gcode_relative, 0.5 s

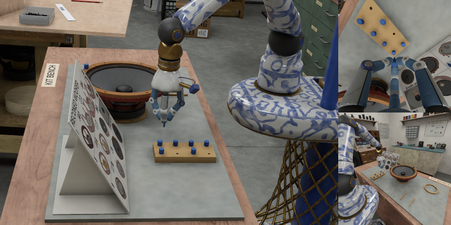R 473 265 131, 0 0 -100, 96 28 0, 8, tips 0 -12 145, 10 6 146, -11 7 146. Base. Camera 660 1609 796, -13 -89 -43, -99 11 7

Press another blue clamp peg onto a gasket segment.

G91 G1 X81.0 Y-72.9 Z45.1 A0.0 B-0.5 C2.9 S9.0
